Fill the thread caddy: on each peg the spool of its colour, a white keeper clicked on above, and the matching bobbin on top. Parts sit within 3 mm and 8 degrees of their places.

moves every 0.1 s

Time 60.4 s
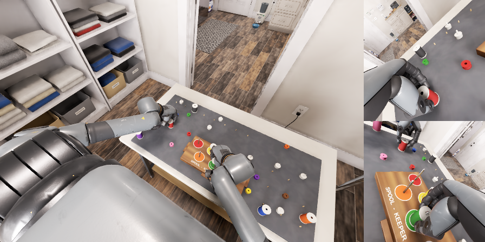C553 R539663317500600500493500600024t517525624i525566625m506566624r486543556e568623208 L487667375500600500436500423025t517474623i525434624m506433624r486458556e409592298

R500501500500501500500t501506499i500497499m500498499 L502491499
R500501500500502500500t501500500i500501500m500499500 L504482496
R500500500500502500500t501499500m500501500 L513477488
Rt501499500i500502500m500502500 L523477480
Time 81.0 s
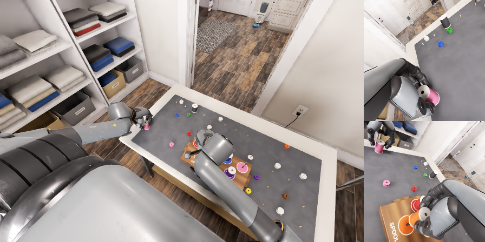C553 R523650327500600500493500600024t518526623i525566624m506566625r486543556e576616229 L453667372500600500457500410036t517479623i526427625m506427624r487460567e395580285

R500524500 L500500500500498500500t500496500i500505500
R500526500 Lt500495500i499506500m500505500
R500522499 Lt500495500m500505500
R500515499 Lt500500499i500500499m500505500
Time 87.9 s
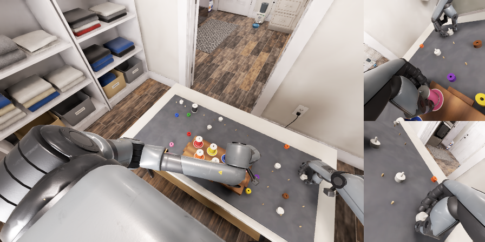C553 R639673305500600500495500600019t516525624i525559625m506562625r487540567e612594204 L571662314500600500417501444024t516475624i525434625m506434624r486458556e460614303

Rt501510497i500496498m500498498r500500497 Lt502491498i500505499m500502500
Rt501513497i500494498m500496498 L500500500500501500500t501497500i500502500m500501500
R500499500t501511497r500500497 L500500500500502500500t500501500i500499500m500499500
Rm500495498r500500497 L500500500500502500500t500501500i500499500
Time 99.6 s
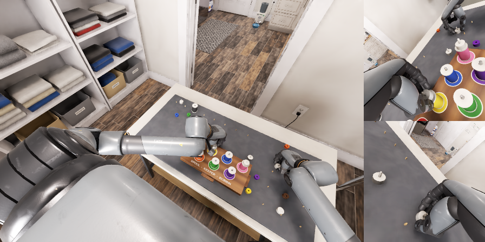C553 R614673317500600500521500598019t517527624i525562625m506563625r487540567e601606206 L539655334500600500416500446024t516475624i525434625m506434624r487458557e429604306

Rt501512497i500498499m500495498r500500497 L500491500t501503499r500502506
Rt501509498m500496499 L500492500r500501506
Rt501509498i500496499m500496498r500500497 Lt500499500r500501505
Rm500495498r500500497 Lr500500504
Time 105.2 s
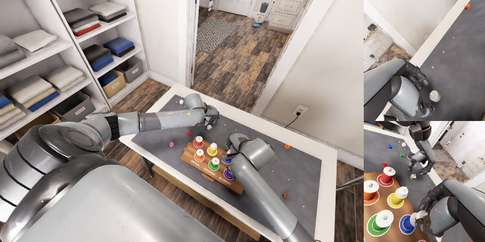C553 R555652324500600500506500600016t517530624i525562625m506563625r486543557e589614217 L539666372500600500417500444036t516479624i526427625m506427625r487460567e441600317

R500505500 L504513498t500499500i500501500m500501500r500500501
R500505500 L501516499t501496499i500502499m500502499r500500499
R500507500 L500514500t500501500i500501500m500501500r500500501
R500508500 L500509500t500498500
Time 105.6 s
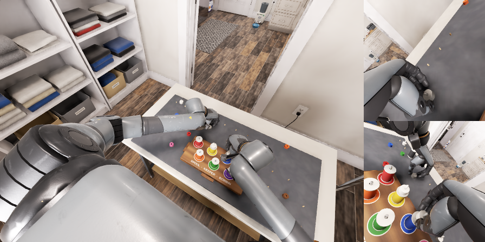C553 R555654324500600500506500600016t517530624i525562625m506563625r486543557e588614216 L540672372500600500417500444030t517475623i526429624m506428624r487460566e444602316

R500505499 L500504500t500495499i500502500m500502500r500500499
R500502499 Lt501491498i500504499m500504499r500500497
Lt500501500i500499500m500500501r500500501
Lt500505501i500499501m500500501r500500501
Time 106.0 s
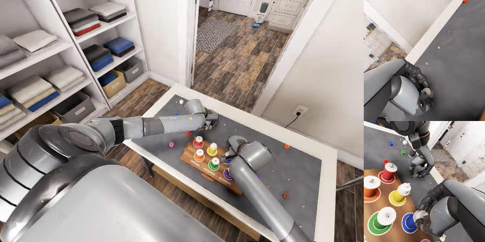C553 R555656324500600500506500600016t517530624i525562625m506563625r486543557e588614216 L540673372500600500417500444022t517470622i525432624m506431624r487460565e444602316

Rt500510497 Lt499505502i500497501r500500502
R500500500500499500500t500505499i500498499m500497499 L500500500501499500500t500498501i500503501m500505500
R500500500500498500500t500499500i500501500m500501500 L501500500501498500500i500505500
R500500500500498500500 L501500499500498500500t500494500i499506500m500506500
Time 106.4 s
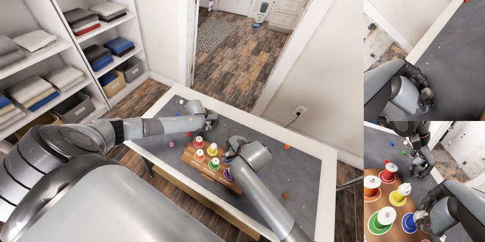C553 R555656324500600499504501600018t517529624i525563624m506564625r486543557e588614216 L540673372500600501418500443023t517473624i525432625m506433625r487460567e445603315

Rt500498500i500502500m500502500 Lt500495500i499506500m500505500
Rt500498500i500502500m500502500 Lt500495500i499506500m500505500
R500499500t500497500i500504500m500503500 Lt500498499i500502499m500501499
R500496500t500495500i501506500m500506500r500498504 Lt500493498i500502499m500502499r500500499
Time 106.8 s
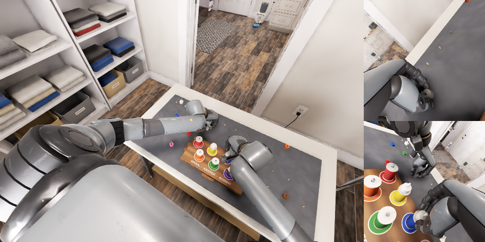C553 R555656324500600499503501600022t517527624i525565625m506566625r486543557e588614216 L540673372500600500419500442018t517471624i525436625m506437625r487460567e445603315

R500491500r500498506 Lt501489496i500504498m500503498r500500497
R500491500m500503500r500498507 Lt501488497m500505498
Rr500499505 Li499506498m500506498r500500497
Rm500500499r500499504 Lr500500497
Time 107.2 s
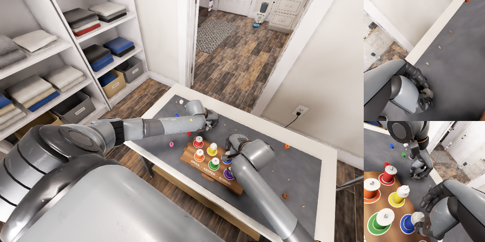C553 R555653324500600500504500600031t517523624i526570624m506571625r487541564e589614217 L540673372500600500419500442016t517469623i525435625m506437625r487460564e445603315

Lr500500497
Rt500502500m500499500r500500502 Lr500500497
R501498500t500506500i500496500m500495500
R504496500 Lr500500497
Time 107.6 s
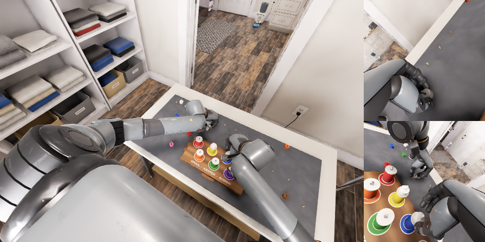C553 R555653324500600499504501600029t517525624i526570625m506570625r487540566e589614217 L540673372500600500418500442016t517469624i525436624m506437625r487460560e445603315

R505496500t500505500i500496500m500495500
Rt500505500i500495500m500495500
R501500500t500505500m500495500 Lr500499499
R500501500t500505500i500495500m500495500
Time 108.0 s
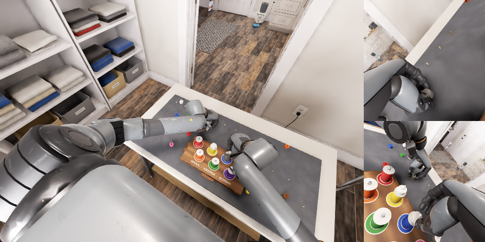C553 R556652324500600500504500600016t517531624i525564625m506563625r487540567e590613217 L540673372500600500418500442016t517469624i525436624m506437625r487460558e445603315

Rt500505500i500495500m500495500 L500500500
R499501499t500505500i500495500m500495500 Lt502489497r500499499
Rt500505500i500495500m500495500
R500501500t500505500i500495500m500495500
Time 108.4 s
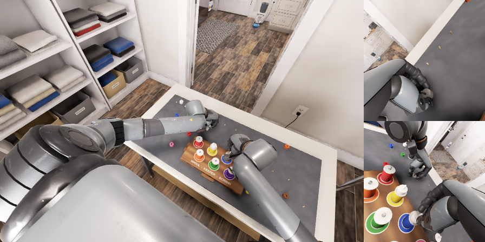C553 R556652324500600499504501600006t517536624i525559625m506558625r487540567e589613216 L540673372500600500418500442016t517469624i525436624m506437625r487458557e445603315

R500502500t500505500i500495500m500495500
R500505500t500503500i499495500m500496500
R500509500t500504498i500498499m500499499
R501512499t501506497m500499498r500500497
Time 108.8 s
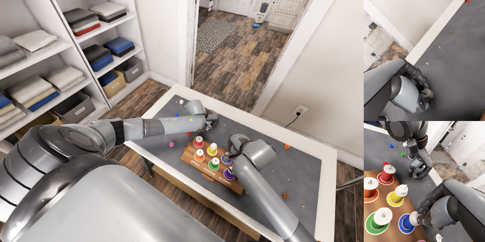C553 R556653324500600500503500600000t516538624i524555625m506552624r487540567e589614216 L540673372500600500418500442016t517469624i525436624m506437625r487458557e445603315

R501515498m500500499
R501516498t502509498i500497500m500498500r500500497
R501517498498500500500t501509498i500497500r500500497
R501516498r500500497
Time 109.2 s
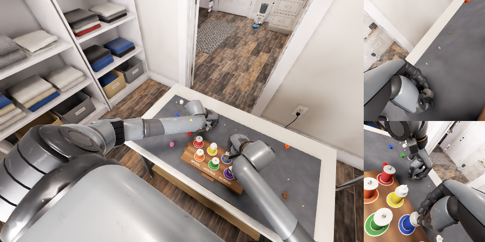C552 R556654325500600502503498600000t516537624i524553624m506551624r487540563e589614217 L541673372500600501418500442016t517469624i525436624m506437625r487458557e445603316

R501512498
R502506498e504498501
R502501498r500501498
R501497499
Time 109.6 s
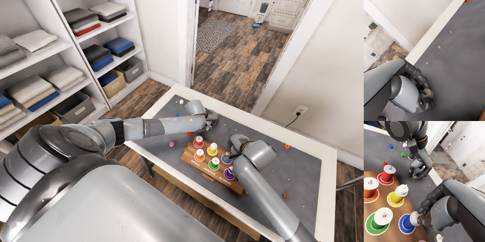C553 R556653324500600501503499600000t516539624i524555625m506550624r487540561e590613216 L541673372500600500418500442016t517469624i525436624m506437625r487458557e445603315

R501495499r500501499
Rt501507498i500495498
hold
hold
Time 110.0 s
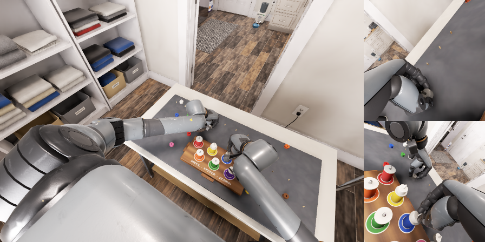C553 R556652324500600500503500600000t516540624i524555625m506551624r487541560e590613216 L540673372500600500419500442016t517469624i525436624m506437625r487458557e445603315

R501488501500499500500t501504499i500497499 L500491499e496495504
R504479501500497500500t500501500i500499500 L499481497
R516478500500494500500t500499500i500502501m500501500 L493475489
R529485501500491500500t500493500i501507500m500508500r500499503 L486474479
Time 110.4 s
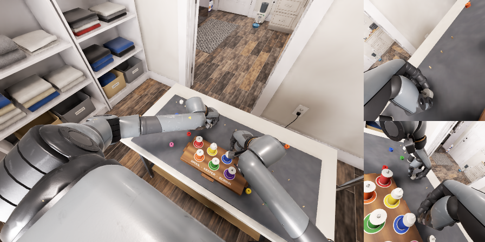C553 R558647324500600500500500600000t516540624i524554625m506551624r487541560e594610217 L540668371500600501419500442016t517469624i525436624m506437625r487458557e440601316

R540499502500489500500t501489500i501511500m500513501r500499505 L482473472500501500500
R543514502500488501500t501484500i501515500m500518501r500499505 L480474468
R541525502500487501500t500483500i502516500m500518501r500500504 L478476467499501500500
R536532502500488500500m500512500 L478478467
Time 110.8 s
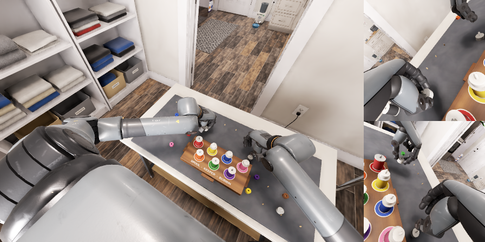C553 R576650325500600500481500598027t517525624i526569625m506569625r487540565e603603215 L531655357500600501418501443016t517469624i525436624m506437625r487458557e426597311

R527534502500490500500 L480483470
R518531501500492500500r500500501 L483489474499501500500
R510526500500494500500 L487497481
R504518500 L492502489
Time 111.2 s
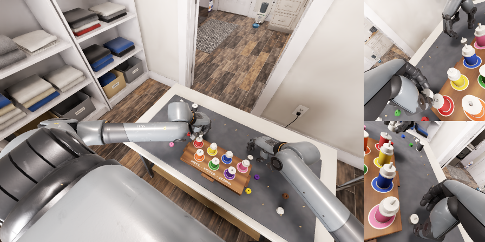C553 R585662326500600499469501595040t516519624i526575625m506575625r487540566e605601216 L524650346501600500417501444016t517469624i525436624m506437625r487458557e417594306

R500510500500499500500 L497504495
Lt500489497r500499500
hold
hold
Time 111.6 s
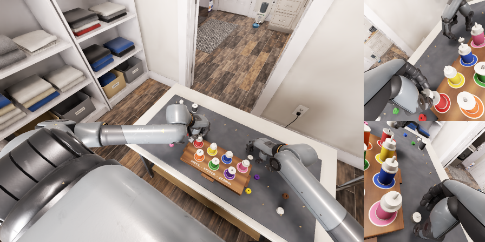C553 R585666326499600499467500595040t516518624i526575625m506575625r487540567e604602216 L522651344500600500417500444016t517469624i525436624m506437625r486458557e416594305

R499503502t501504500i500497500m500497500 L500503500
R498507503t501503500i500499500m500499500 L500506500
R499513503t501507499i500497499m500497499r500500499 L500506500
R500517502t500503500i500496500m500497500r500500501 L500505500
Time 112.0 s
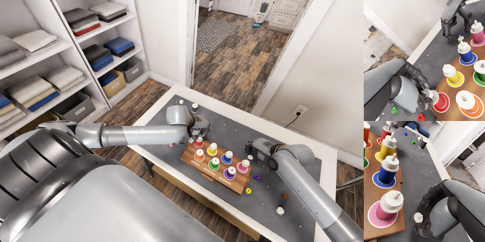C553 R585668327499600499467500595036t517521624i526574625m506573625r487540567e603603218 L522652344500600500417500444016t516469624i525436624m506437625r486457557e416595305

R500514500t500503500i500498500m500498500r500500499 L500507499
R499509499t499500500r500500501 L500508499
R500504499t500501500i500499500m500499500 L500505499
Rt500499500 L500502500
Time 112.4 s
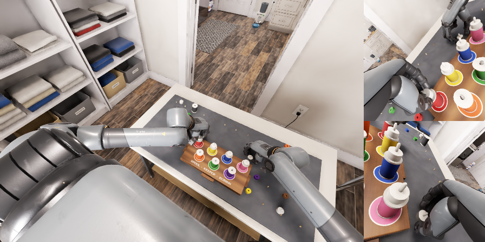C553 R585673327499600499467500595030t517524623i526571625m506571625r487540567e602604219 L523655344500600500417500444016t516469624i525436624m506437625r486457557e417596304

hold
hold
R500500500500501500500t500502500i500498500m500497500 L500500500500499500500t501492498i500504499m500504498
R500500500500502500500t500505500i500496500m500495500 L500500500500498500500t500497500i500501500m500501500
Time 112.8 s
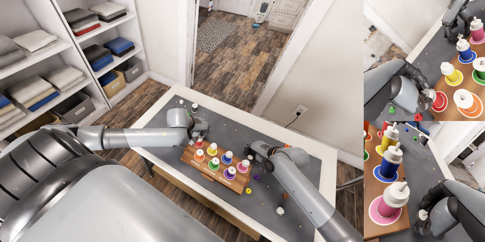C553 R585673327499600499468500595028t517524624i526569625m506569625r487540567e602604218 L523655344500600500418500443016t516469624i525436624m506437625r486457557e417596304

Ri500496500m500495500 L500500500500498500500t500501500i500499500m500499500
Rt500504500i500495500m500495500 Lt500501500i500499500m500499500
Rt500504500i500495500m500495500 Lt500502500i500498500m500498500
Rt500504500i500495500m500495500 L500499500t500502500i500497500m500498500
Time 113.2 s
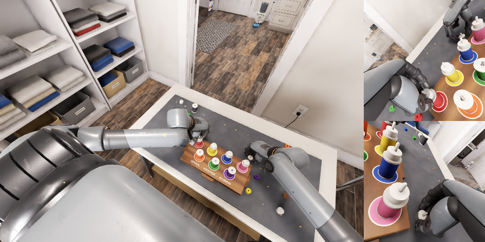C553 R585673327499600499469500595019t517528624i525564625m506563625r487540567e601604218 L523655344500600500419500442021t516471624i525434625m506435625r486457557e417597303

Rt500501500i500499500m500499500 L500494500t500506500i501494500m500493500r500501501
Rt500505499i500499500m500499499r500500499 L500490500m500494500r500501505
Rt501509497i500497499m500497498r500500497 L500493500i500498500m500496500r500503507e499494505
Rt501511497i500496499m500495498 Lr500502507
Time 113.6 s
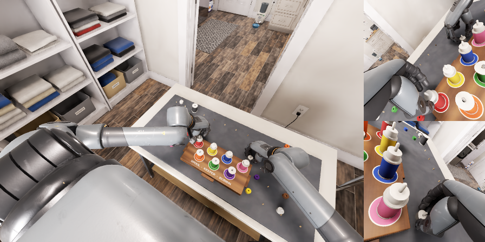C553 R585673327499600499469500595017t517530623i525564625m506563625r487540565e601604218 L523652344500600500419500442031t516477624i526429625m506429625r487459562e416595305

Ri500495498r500500497 Lr500501505
Rt501510498i499494498m500494498r500500497 Lr500500503
Rr500500497 L500499500t501495500i500503500m500504500r500500502
Rr500500497 L499497502t501494500i500505500m500506500
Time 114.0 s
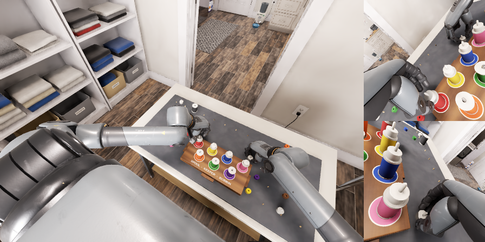C553 R585673327499600499469500595016t517530624i525563624m506562625r487540562e601604218 L523652344500600500419500442028t517475624i526431625m506431625r487460566e416595305

L499495504t500494500
Rr500500497 Lt500495500i500505500m500506500
L500499501t500495500i500505500m500506500
L500501500t500495500i500505500m500506500
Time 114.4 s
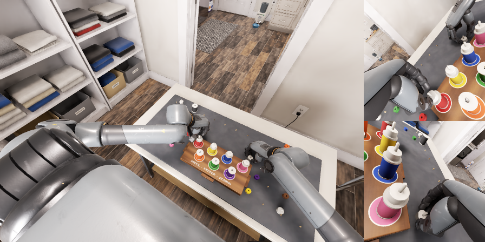C553 R585673327499600499469500595016t517530624i525563624m506562625r487540559e601604218 L522651345500600500419500442014t517468624i525437625m506439625r487460567e416594306

Rr500501498 Lt500495500i499505500m500506500
L500501500t500495500i499505500m500506500
Lt500495500i499505500m500506500
Rr500501499 L500501500t500495500i499506500m500506500
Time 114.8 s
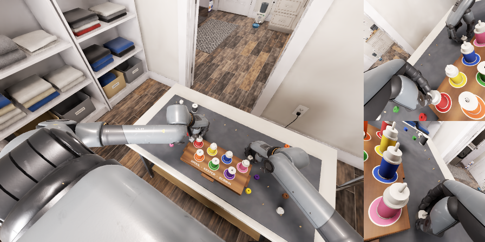C553 R585673327499600499469500595016t517530624i525563624m506562625r487541557e601604218 L522652345500600500419500442002t517463624i524443625m506446625r487460567e416594305

L500501500t500494500i499506500
L500503500t500498499i500501499m500502499
L500507500t501495497i500502498m500502498r500500498
L500511499i500502498r500500497
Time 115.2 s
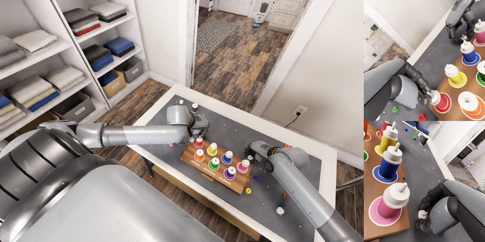C553 R585673327499600500469500595016t517530624i525563624m506562625r487542556e601604218 L523653346501600500419501442000t516462624i524445624m506450624r487460566e417595305

L499513499t501492498i500504499m500502499
L498515499m500502500r500500497
L498517499
Lt502492498r500500497
